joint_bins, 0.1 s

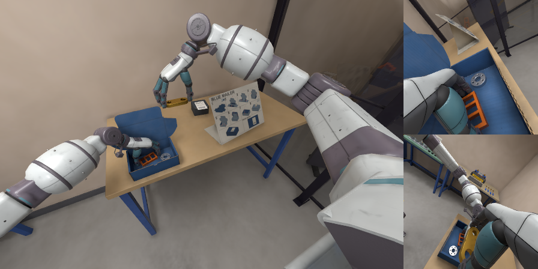R joints 89 49 -62 96 111 -83 -42, 650 -171 372, -1 0 -100, 0 100 0, 91, tips 21 5 155, 29 116 156, 5 117 155. L joints 68 32 -70 83 82 -55 -33, 718 18 23, 0 -1 -100, -28 96 -1, 99, tips 21 1 153, 30 -117 155, 6 -119 154. Torso joints 556. Base. Head -25 42. Camera 121 -35 663, 67 -31 -67, -42 -91 0

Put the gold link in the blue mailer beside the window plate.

128 128 128 128 128 128 128 163 128 128 128 128 128 128 128 128 128 129 128 128 129 128 127 129 212 128 128 128 128 128 128 128 128 128 128 128 128 128 128 128
